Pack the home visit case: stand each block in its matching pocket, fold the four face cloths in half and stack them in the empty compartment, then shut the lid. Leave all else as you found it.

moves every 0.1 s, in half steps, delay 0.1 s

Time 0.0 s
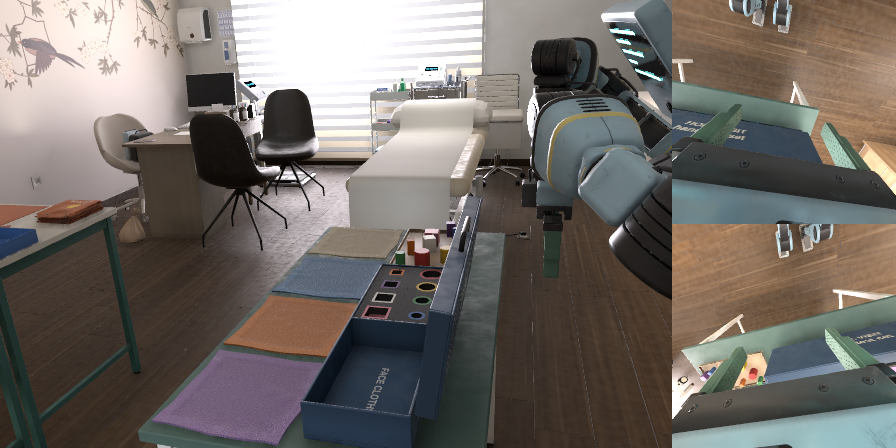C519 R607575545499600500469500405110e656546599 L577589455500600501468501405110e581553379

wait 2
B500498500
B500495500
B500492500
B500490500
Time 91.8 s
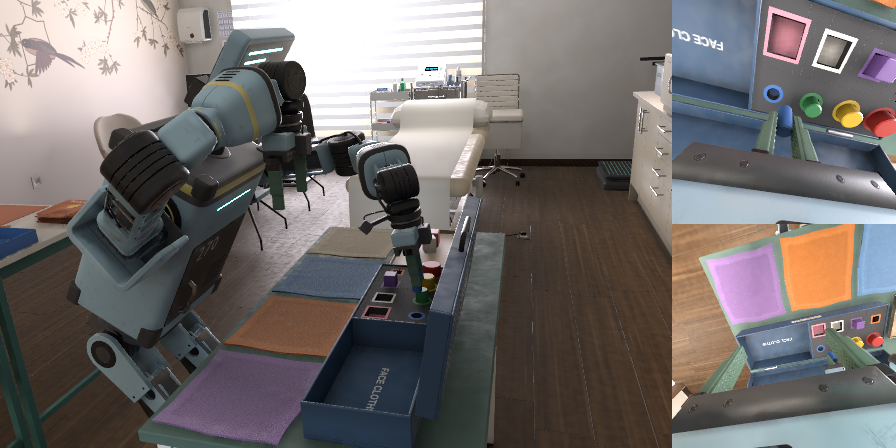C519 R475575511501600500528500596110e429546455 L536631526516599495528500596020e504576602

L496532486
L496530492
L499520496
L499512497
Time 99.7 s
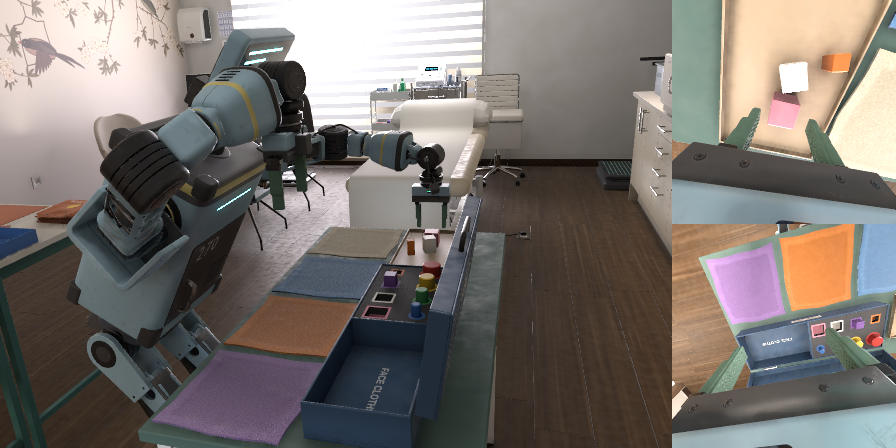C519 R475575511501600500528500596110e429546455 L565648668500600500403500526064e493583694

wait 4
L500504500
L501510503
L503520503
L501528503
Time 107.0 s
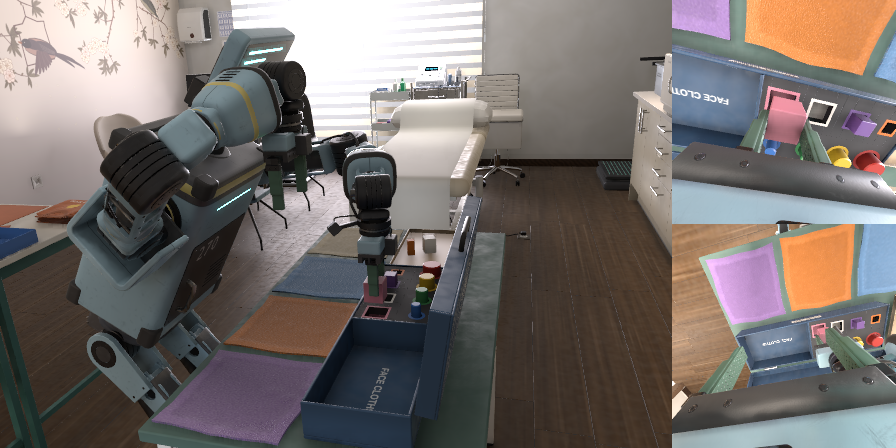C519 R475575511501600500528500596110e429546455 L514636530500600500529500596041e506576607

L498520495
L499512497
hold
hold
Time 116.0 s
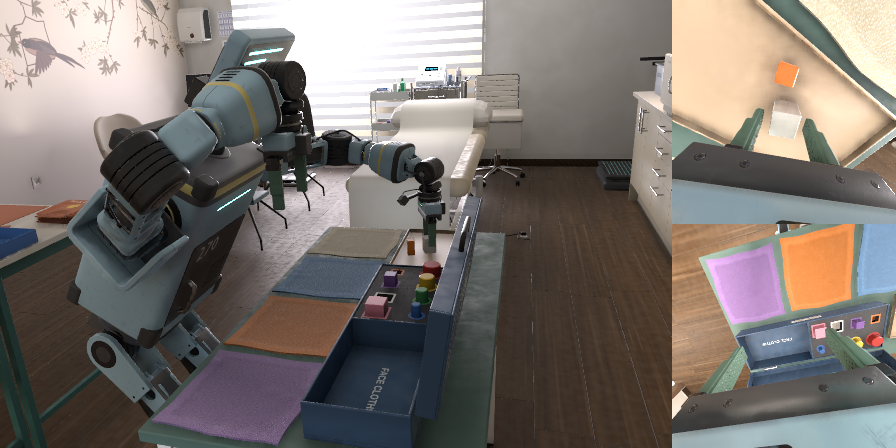C519 R475575511501600500528500596110e429546455 L561657655500600500492500600055e495587692

hold
hold
L500500500500500500495
hold
L500500500500500500495
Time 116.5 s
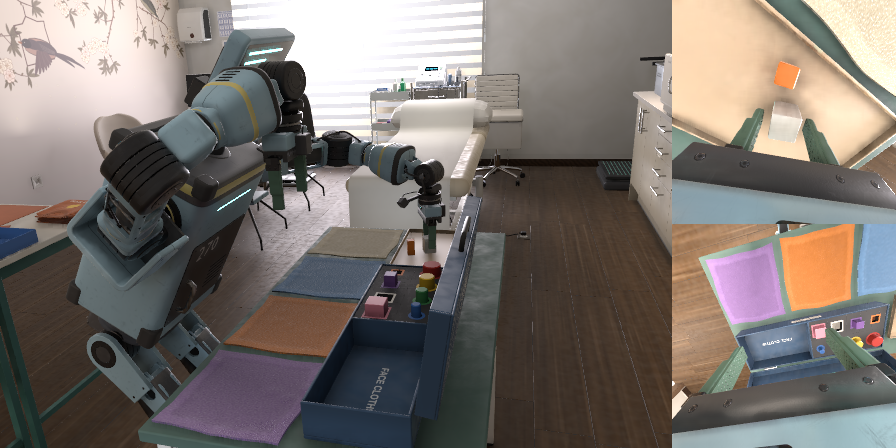C519 R475575511501600500528500596110e429546455 L561657655500600500492500600050e495588692

L500500500500500500495
hold
L500500500500500500495
hold
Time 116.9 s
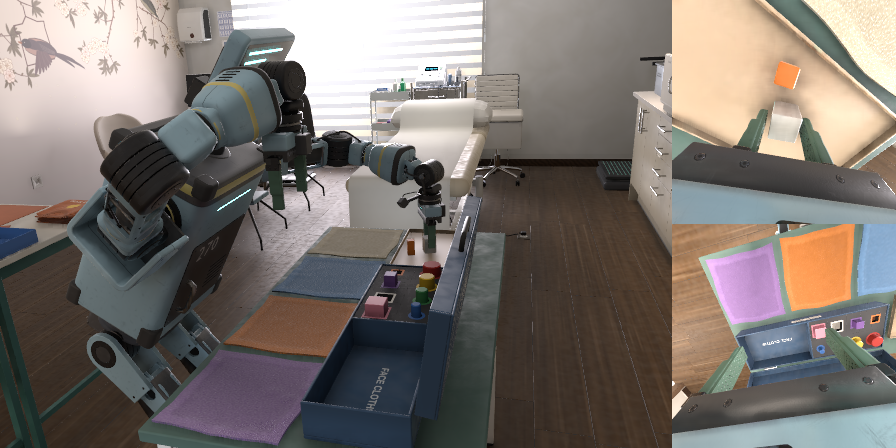C519 R475575511501600500528500596110e429546455 L561657655500600500492500600040e495588692

L500500500500500500495
hold
L500500500500500500495
hold
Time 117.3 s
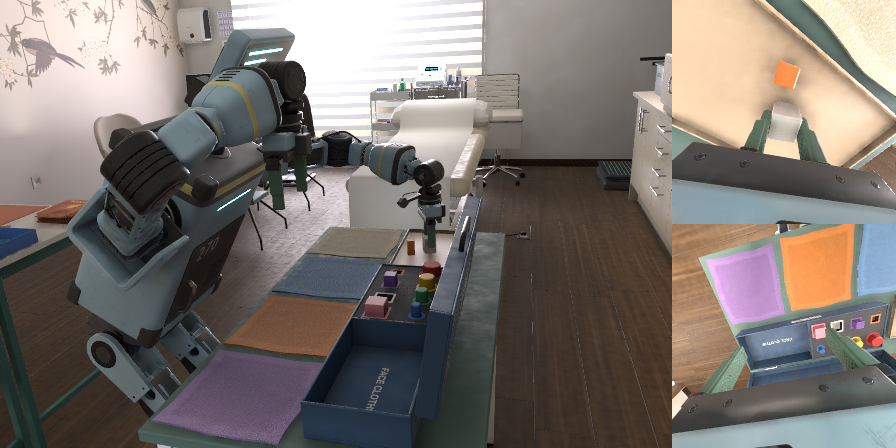C519 R475575511501600500528500596110e429546455 L561657655500600500492500600035e495588692

L500500500500500500495
L500500500500500500504
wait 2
L500492500
L500482500
L500468500
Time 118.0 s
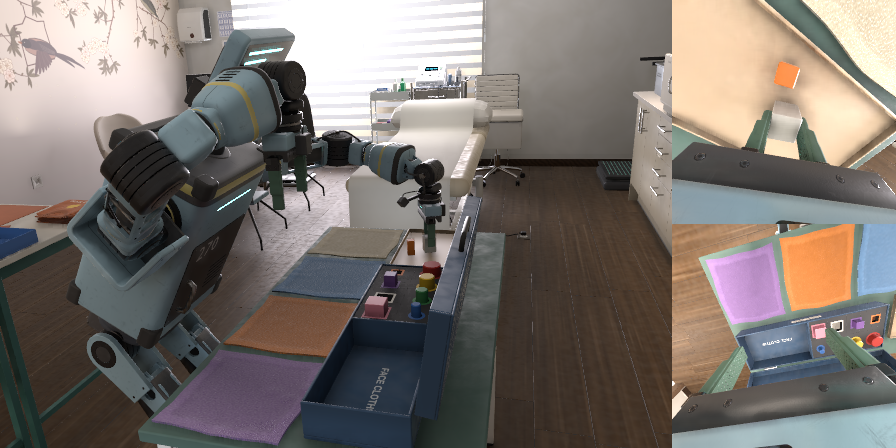C519 R475575511501600500528500596110e429546455 L561656655500600500492500600034e495587692

L499454497e497480503
L495444490499502502500e501474498
L493438478
L487438464500504500500
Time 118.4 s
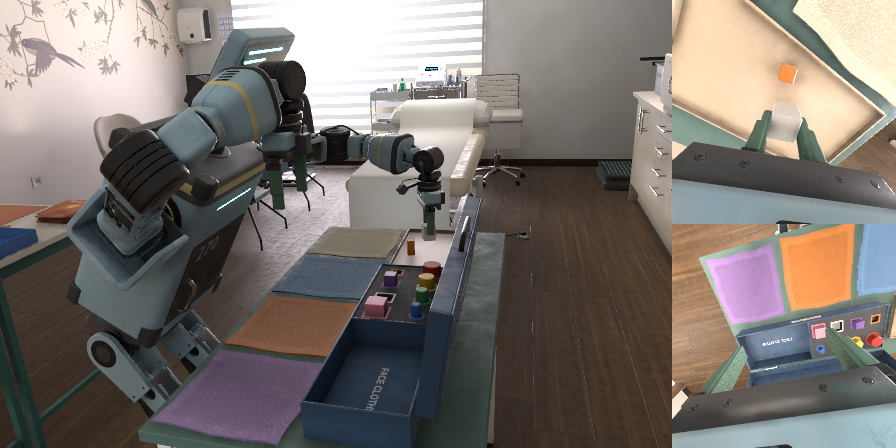C519 R475575511501600500528500596110e429545455 L560644652500600500493500600034e494582692

L481442451500506500500
L476444441500506500500
L474450434500506500500
L472466429500508500500
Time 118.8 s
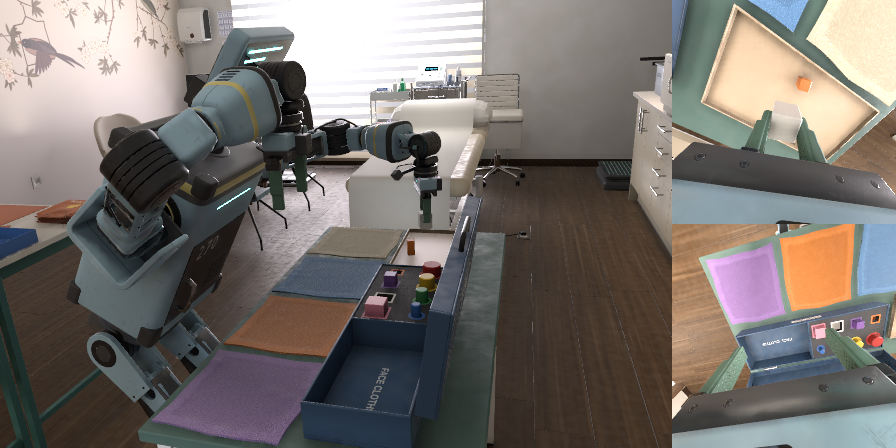C519 R475575511501600500528500596110e429545455 L556632640500600500497500600034e496578689

L471478426499508502500e516482472
L470490422499508502500e517482470
L467496419500508500500
L467500419500508500500
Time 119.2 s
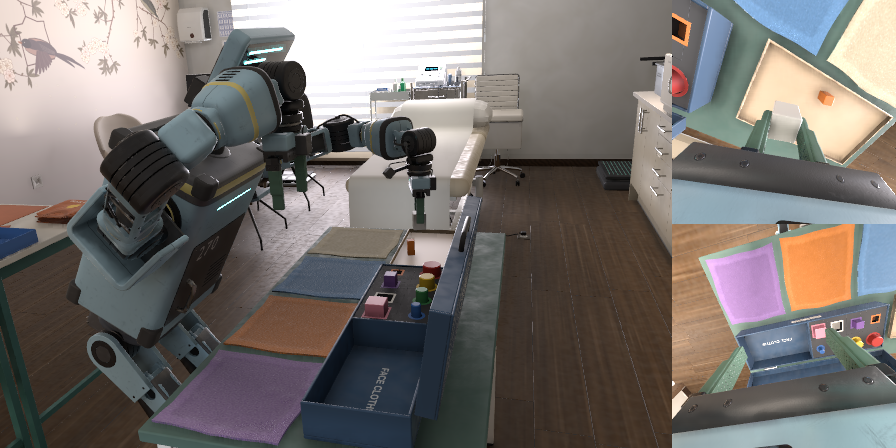C519 R475575511501600500528500596110e429546455 L550629625500600500503500600034e499575684

L468500417500508500500
L468500417500508500500
L468498417500508500500
L466500416497510501500e521490446
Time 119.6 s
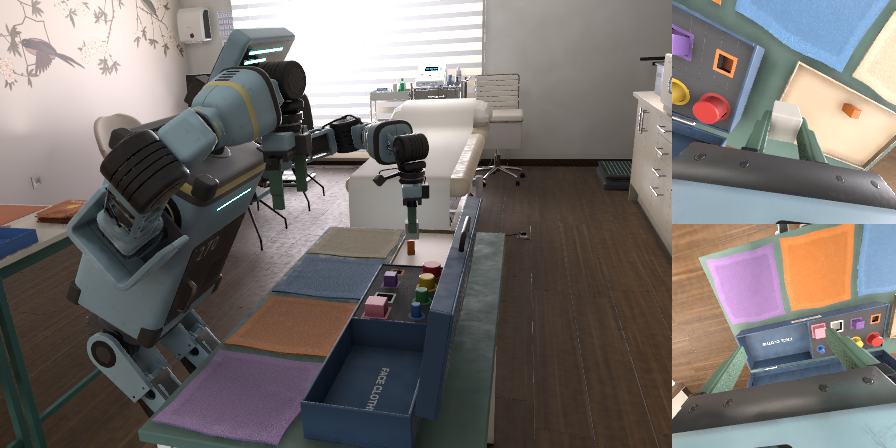C519 R475575511501600500528500596110e429546455 L542628604500600501510499600034e505574672

L467500419497510501500e520490441
L469498419500508500500e517488440
L470500417500508500500
L468500417500508500500
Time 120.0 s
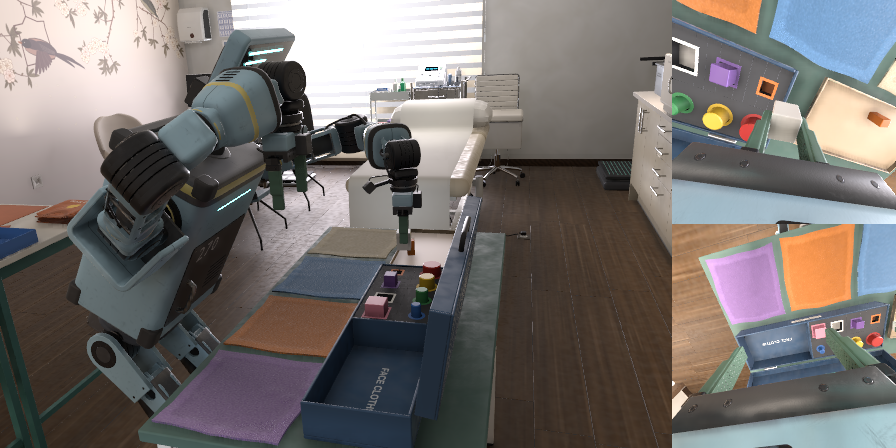C519 R475575511500600500528500596110e429547456 L534629585499600500517500599034e510572658

L468496417498508499500
L467500419500508500500
L467500419500510500500
L468500417498510499500
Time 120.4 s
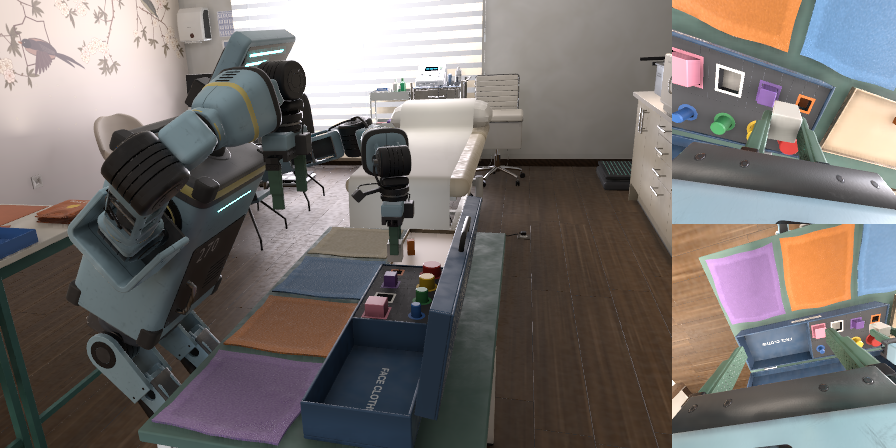C519 R475575511501600500528500596110e429546456 L527628567499600500523500597034e512572642

L471502420498508499500e498496427
L475508432500506500500
L477514443500506500500
L484524461
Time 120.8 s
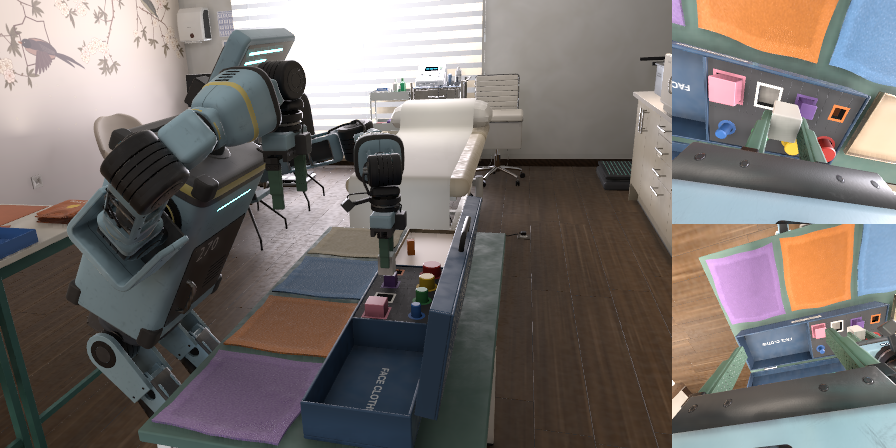C519 R475575511501600500528500596110e429546455 L521630551499600500529500596034e511572628

L491528476
L496532488
L496528492
L498520495
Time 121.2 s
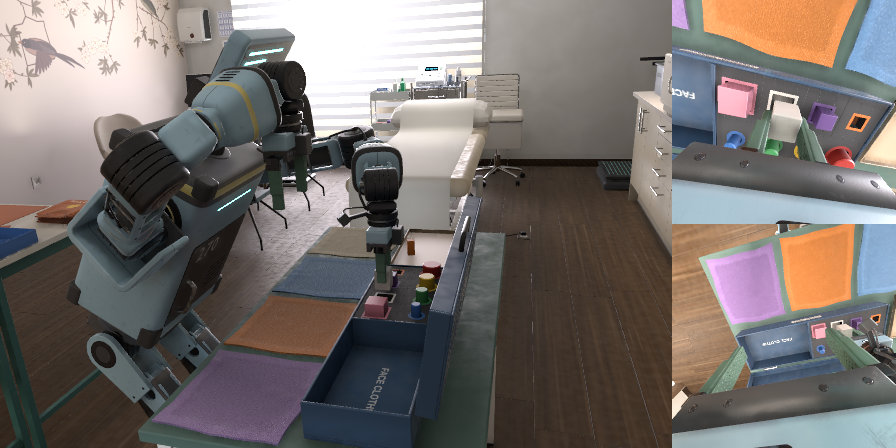C519 R475575511501600500528500596110e429546455 L520637547499600500529500596034e511576624

L499512497
hold
L500502500
hold
hold
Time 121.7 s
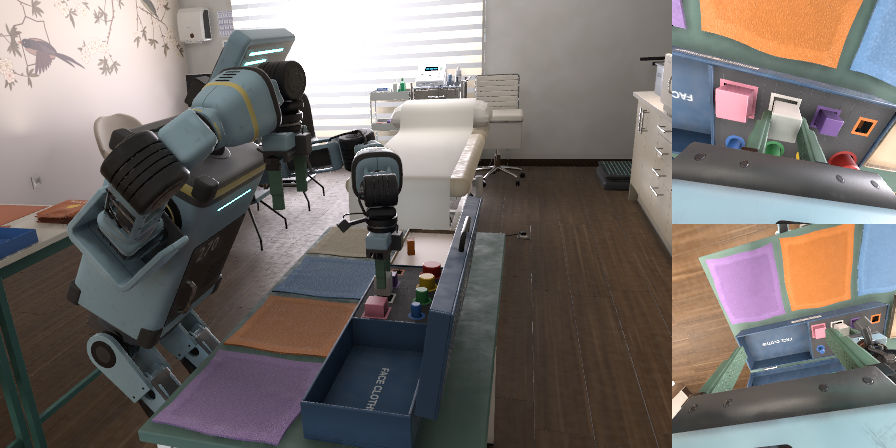C519 R475575511501600500528500596110e429546455 L519638547499600500529500596034e511577624

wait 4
L500502500
L501504498
L501506498
L501508498
L500508500
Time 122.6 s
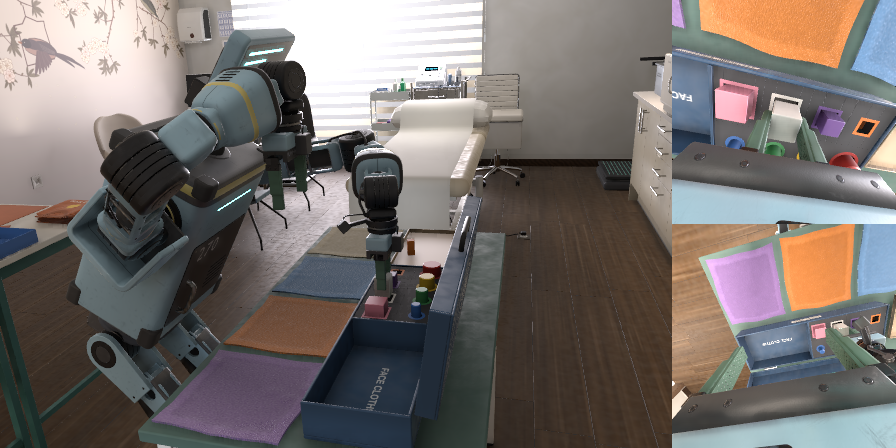C519 R475575511501600500528500596110e429546455 L520639547499600500529500596034e511577623

L500508500
L500510500
L500510500
L500510500
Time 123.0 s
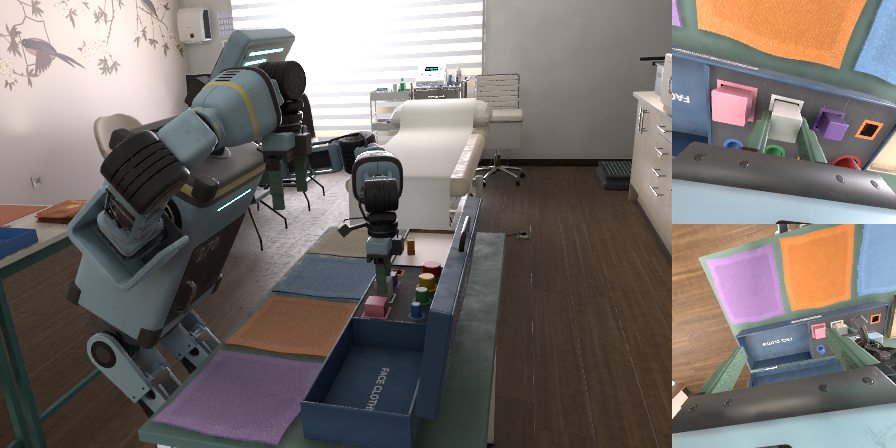C519 R475575511501600500528500596110e429546455 L520641547499600500529500596034e511578623

L500508500
L500508500
L500510500
L500510500
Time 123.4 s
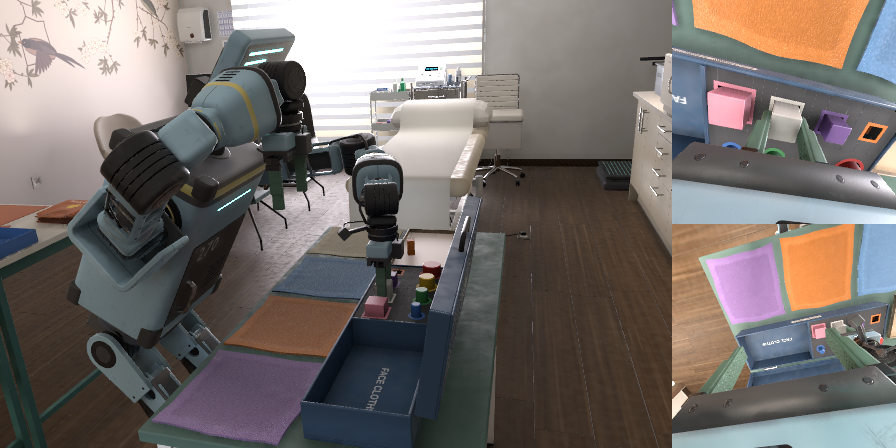C519 R475575511501600500528500596110e429546455 L520643546500600500529500596034e511580623

L500510500
L500510500
L500508500
L500506500
